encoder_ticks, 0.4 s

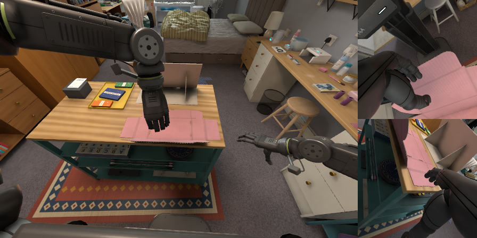R joints 1 90 -28 122 95 -26 -28, 398 -295 894, 7 8 -99, 67 74 11, 81, tips 13 -31 89, 18 110 90, 3 111 90, -10 111 88, -26 105 69. L joints 130 30 -120 111 140 -77 -106, 391 95 1091, 31 7 -95, 92 21 31, 33, tips 13 -16 104, 17 -60 105, 4 -63 105, -10 -65 102, -23 -67 91. Torso joints 733. Base. Camera 131 2 1400, 65 3 -76, 5 -100 0
2057,3076,1726,3437,3133,1755,1730,81,13,-31,89,18,110,90,3,111,90,-10,111,88,-26,105,69,3532,2388,678,3308,3636,1176,848,33,13,-16,104,17,-60,105,4,-63,105,-10,-65,102,-23,-67,91,733,0,0,2048

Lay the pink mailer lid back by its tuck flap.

2057,3075,1726,3437,3131,1754,1731,81,13,-32,89,18,111,90,3,110,90,-11,111,88,-26,105,69,3525,2354,730,3422,3682,1202,836,39,13,-14,105,17,-65,106,4,-65,106,-10,-65,102,-23,-68,91,733,0,0,2048
